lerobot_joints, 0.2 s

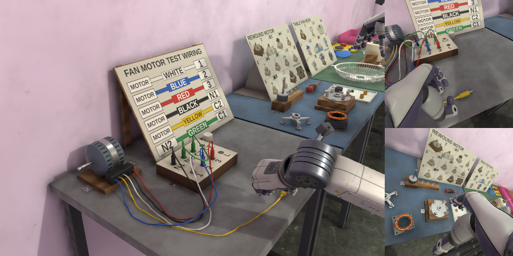R joints 101 15 -86 104 -115 93 -92, 519 43 1073, 0 0 -100, 100 0 0, 96, tips 15 -12 123, 21 106 124, 4 106 125, -13 107 122, -28 104 102. L joints -35 14 75 111 77 -82 -9, 199 554 840, 27 -41 -87, -84 -54 -1, 12, tips 17 -28 107, 17 -67 108, 6 -43 74, -9 -40 66, -21 -39 59. Torso joints 679. Camera -381 954 1326, 86 -27 -43, -30 -95 0
{"right_j1.pos": 100.6, "right_j2.pos": 14.5, "right_j3.pos": -86.0, "right_j4.pos": 104.3, "right_j5.pos": -115.5, "right_j6.pos": 93.4, "right_j7.pos": -91.9, "right_grip.pos": 100, "right_thumb_x.pos": 14.9, "right_thumb_y.pos": -12.0, "right_thumb_z.pos": 123.1, "right_index_x.pos": 21.1, "right_index_y.pos": 105.6, "right_index_z.pos": 124.2, "right_middle_x.pos": 3.9, "right_middle_y.pos": 106.3, "right_middle_z.pos": 125.3, "right_ring_x.pos": -12.5, "right_ring_y.pos": 106.7, "right_ring_z.pos": 121.6, "right_little_x.pos": -28.1, "right_little_y.pos": 104.4, "right_little_z.pos": 102.2, "left_j1.pos": -34.5, "left_j2.pos": 14.3, "left_j3.pos": 74.8, "left_j4.pos": 111.4, "left_j5.pos": 76.9, "left_j6.pos": -81.5, "left_j7.pos": -9.3, "left_grip.pos": 13, "left_thumb_x.pos": 16.8, "left_thumb_y.pos": -27.8, "left_thumb_z.pos": 106.8, "left_index_x.pos": 17.2, "left_index_y.pos": -66.8, "left_index_z.pos": 108.1, "left_middle_x.pos": 5.9, "left_middle_y.pos": -43.5, "left_middle_z.pos": 73.6, "left_ring_x.pos": -9.5, "left_ring_y.pos": -40.2, "left_ring_z.pos": 66.0, "left_little_x.pos": -20.9, "left_little_y.pos": -38.8, "left_little_z.pos": 59.3, "t1.pos": 679.3}

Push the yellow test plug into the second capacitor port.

{"right_j1.pos": 100.6, "right_j2.pos": 14.5, "right_j3.pos": -86.0, "right_j4.pos": 104.3, "right_j5.pos": -115.5, "right_j6.pos": 93.4, "right_j7.pos": -91.9, "right_grip.pos": 100, "right_thumb_x.pos": 14.9, "right_thumb_y.pos": -12.0, "right_thumb_z.pos": 123.1, "right_index_x.pos": 21.1, "right_index_y.pos": 105.6, "right_index_z.pos": 124.2, "right_middle_x.pos": 3.9, "right_middle_y.pos": 106.3, "right_middle_z.pos": 125.3, "right_ring_x.pos": -12.6, "right_ring_y.pos": 106.7, "right_ring_z.pos": 121.6, "right_little_x.pos": -28.1, "right_little_y.pos": 104.3, "right_little_z.pos": 102.2, "left_j1.pos": -34.6, "left_j2.pos": 13.8, "left_j3.pos": 74.7, "left_j4.pos": 111.1, "left_j5.pos": 77.0, "left_j6.pos": -81.5, "left_j7.pos": -9.8, "left_grip.pos": 13, "left_thumb_x.pos": 16.4, "left_thumb_y.pos": -27.0, "left_thumb_z.pos": 106.1, "left_index_x.pos": 17.2, "left_index_y.pos": -66.3, "left_index_z.pos": 108.1, "left_middle_x.pos": 5.8, "left_middle_y.pos": -43.6, "left_middle_z.pos": 73.9, "left_ring_x.pos": -9.5, "left_ring_y.pos": -40.3, "left_ring_z.pos": 65.9, "left_little_x.pos": -21.5, "left_little_y.pos": -38.9, "left_little_z.pos": 58.9, "t1.pos": 679.3}
